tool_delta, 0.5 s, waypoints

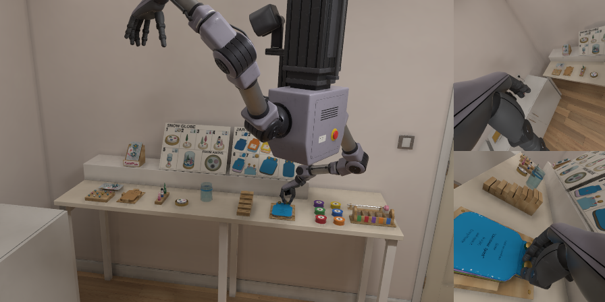R 361 889 1966, 2 100 -2, -90 2 44, 9, tips 15 35 124, 21 59 125, 5 59 125, -12 41 57, -27 39 52. L -234 30 1245, 0 100 0, 74 0 -67, 96, tips 15 12 123, 26 -105 124, 5 -106 125, -16 -106 122, -40 -102 103. Base. Camera 1783, 1 29 96, 100 -2 0

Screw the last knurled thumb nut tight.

R500502500498500607491t502514495i499491497m500494498r500501499l500500499 L500500500500500500500 B500500500
